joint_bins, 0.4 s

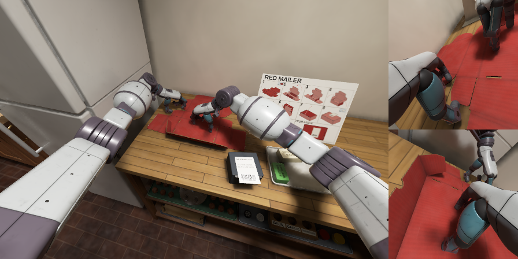R joints 76 32 -57 86 66 -61 -13, 805 -58 22, 2 0 -100, 59 81 1, 61, tips 20 0 153, 20 109 154, 9 54 92. L joints 87 9 -34 29 76 -69 -71, 970 86 13, 6 -14 -99, -34 93 -15, 36, tips 20 -19 140, 23 -96 141, 8 -54 93. Torso joints 485. Base. Head -2 44. Camera 190 -1 593, 72 -2 -70, -3 -100 0

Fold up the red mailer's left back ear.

128 128 128 128 128 128 128 98 128 128 128 128 128 128 128 128 128 128 128 128 129 128 128 129 43 129 127 127 128 128 128 128 128 128 128 128 128 128 128 128
